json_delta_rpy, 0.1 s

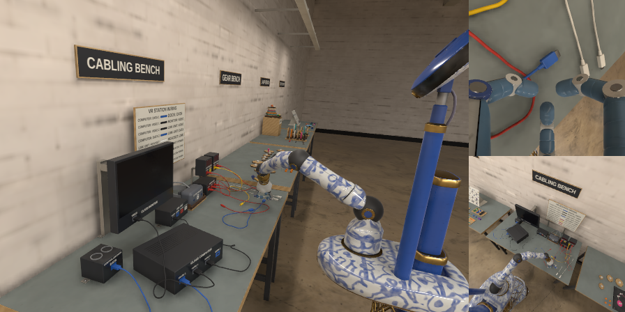R 558 -410 50, -1 -54 -84, -87 -41 27, 24, tips 0 -20 132, 17 10 133, -17 10 133. Base. Camera 266 1195 702, 29 -93 -24, -95 -31 6

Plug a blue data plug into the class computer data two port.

{"arm": {"position": {"x": 1.4, "y": -4.0, "z": -4.3}, "rotation": {"roll": 0.2, "pitch": 0.4, "yaw": -0.6}}}
